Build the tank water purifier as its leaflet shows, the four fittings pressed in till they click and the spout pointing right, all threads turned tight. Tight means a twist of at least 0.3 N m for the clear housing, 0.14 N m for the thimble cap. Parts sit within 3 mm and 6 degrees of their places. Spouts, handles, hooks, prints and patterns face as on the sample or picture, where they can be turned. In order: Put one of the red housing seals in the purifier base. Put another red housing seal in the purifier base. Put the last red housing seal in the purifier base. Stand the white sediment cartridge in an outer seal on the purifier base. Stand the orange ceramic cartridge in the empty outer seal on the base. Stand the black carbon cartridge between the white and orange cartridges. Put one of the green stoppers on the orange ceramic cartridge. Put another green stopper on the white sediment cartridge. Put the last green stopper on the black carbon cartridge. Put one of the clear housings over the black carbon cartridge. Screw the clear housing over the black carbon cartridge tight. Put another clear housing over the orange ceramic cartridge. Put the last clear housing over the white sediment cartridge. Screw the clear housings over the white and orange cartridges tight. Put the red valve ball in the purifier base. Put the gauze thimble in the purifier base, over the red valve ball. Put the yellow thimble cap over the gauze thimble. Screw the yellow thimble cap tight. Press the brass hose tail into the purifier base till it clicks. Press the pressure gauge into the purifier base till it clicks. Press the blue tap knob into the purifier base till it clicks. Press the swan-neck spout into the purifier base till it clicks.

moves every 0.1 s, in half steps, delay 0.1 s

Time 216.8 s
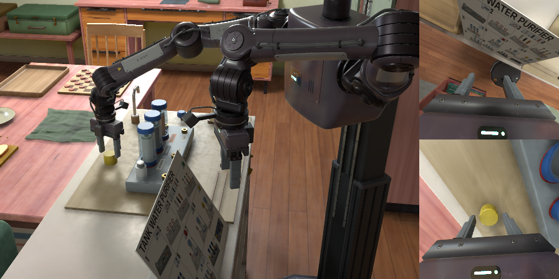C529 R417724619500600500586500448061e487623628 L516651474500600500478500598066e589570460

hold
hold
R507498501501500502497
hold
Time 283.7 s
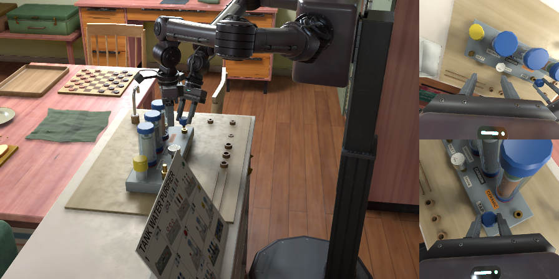C529 R478710654474587457414500551034e542612733 L472679596500600500482500598054e521595543

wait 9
R504502499
R505504497498498500500
R505506497
R504508501500500500500
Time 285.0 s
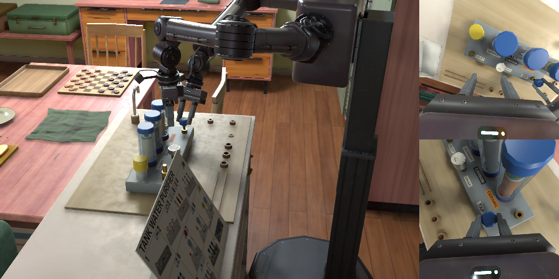C529 R478710654475586456413500550034e542613732 L472679596500600500482500598054e521595543

R504508503
R502506500
R502504500
R502500500
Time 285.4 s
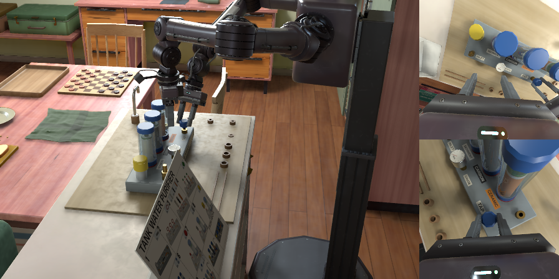C529 R478712654475587457414500550034e542614732 L472679597500600500482500598054e521595543

hold
hold
R502506500
R502514498
R502520498
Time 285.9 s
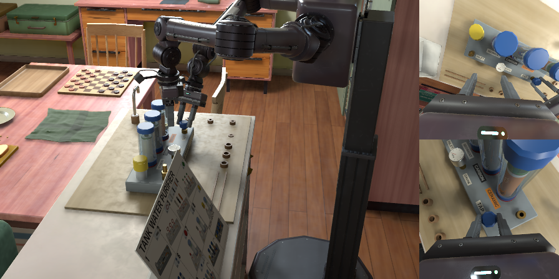C529 R478714654475587457414500550034e542615731 L472679597500600500482500598054e521595543

R502524498
R503532496
R503540496
hold
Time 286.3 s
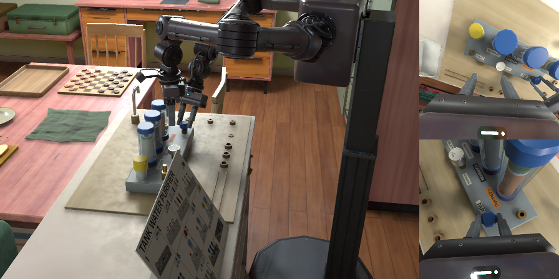C529 R479714654474586456414500550034e542616731 L473678597499600500482500598054e520595543

R501540496 L496502499
hold
hold
R501528496
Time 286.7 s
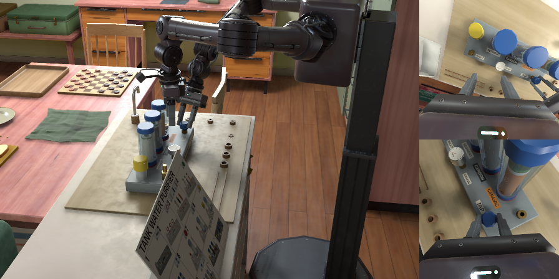C529 R479714654474586456414500550034e542616731 L473679597499600500482500598054e520595543

R502518498
R502508498
R502500498
R502498498
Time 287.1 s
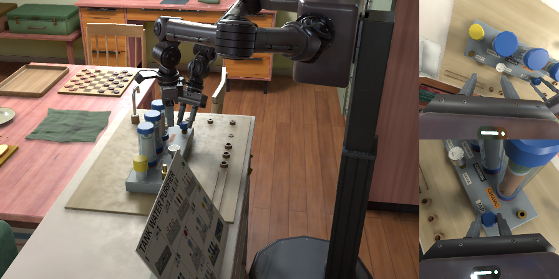C529 R478714654475586456413500550034e542616732 L472679597500600500482500598054e521595543

hold
hold
hold
hold
R500498498500500500512
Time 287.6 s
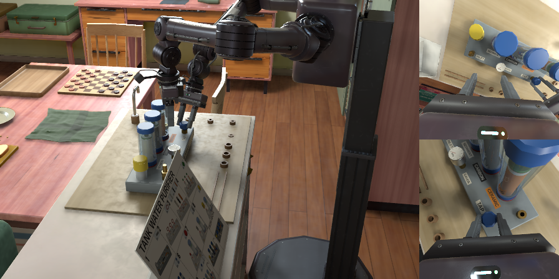C529 R478714654474586456413500550034e542616732 L472679597500600500482500598054e521595543

hold
hold
hold
R502498500
hold
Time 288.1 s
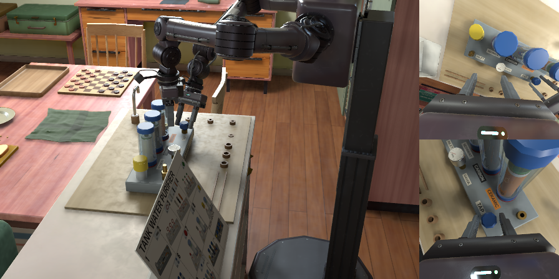C529 R478714653475586456413500550046e542616732 L472679596500600500482500598054e521595543

R504486503e497488495
R504468503
R504442503
R502412502
